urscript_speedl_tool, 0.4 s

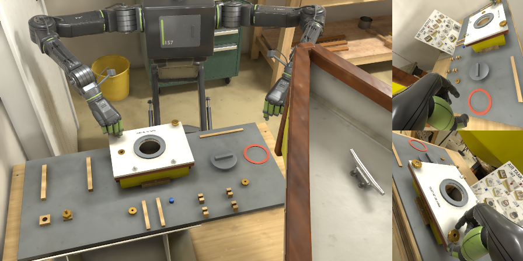R -282 959 968, 0 100 0, 73 0 -68, 18, tips 15 24 124, 15 70 125, 7 44 71, -10 40 63, -22 39 58. L 274 904 1008, 0 100 -1, 66 1 75, 22, tips 15 -21 124, 15 -73 125, 7 -43 74, -10 -40 66, -21 -39 60. Base. Camera 1095, 1 70 71, 100 -1 0

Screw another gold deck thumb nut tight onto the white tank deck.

speedl(in_tool([0.003, 0.002, 0.001, 0.01, 0.00, -1.67]), a=5) # right
rq_move(207) # right
set_thumb([0.000, 0.000, 0.000]) # right
set_index([0.000, 0.000, 0.000]) # right
set_middle([0.000, 0.000, 0.004]) # right
set_ring([0.000, 0.000, 0.003]) # right
set_little([0.002, 0.000, 0.003]) # right
speedl(in_tool([0.000, -0.001, 0.000, 0.00, 0.00, 0.00]), a=5) # left
rq_move(197) # left
set_thumb([0.000, 0.000, 0.000]) # left
set_index([0.000, 0.000, 0.000]) # left
set_middle([0.000, 0.000, 0.000]) # left
set_ring([0.000, 0.000, 0.000]) # left
set_little([0.000, 0.000, 0.000]) # left
set_base([0.000, 0.000, 0.000])
